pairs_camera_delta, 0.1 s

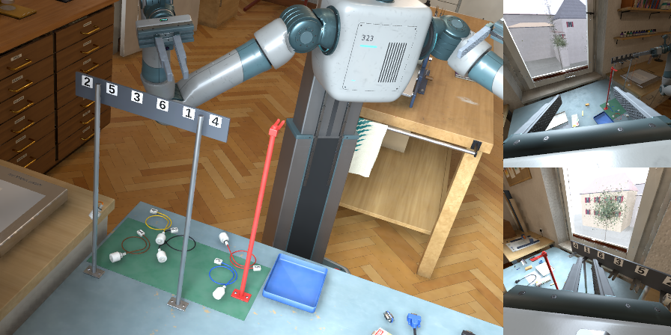R -164 -209 1330, 27 78 -56, -96 17 -22, 24. L 556 -240 1422, -73 55 -40, -68 -55 48, 128. Camera 1895, 15 -84 -53

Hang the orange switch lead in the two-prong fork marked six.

R: position x=-48 y=-9 z=+24 rotation rx=+6.4 ry=+8.4 rz=+5.6 | L: position x=+0 y=+0 z=+0 rotation rx=-0.1 ry=+0.0 rz=+0.0
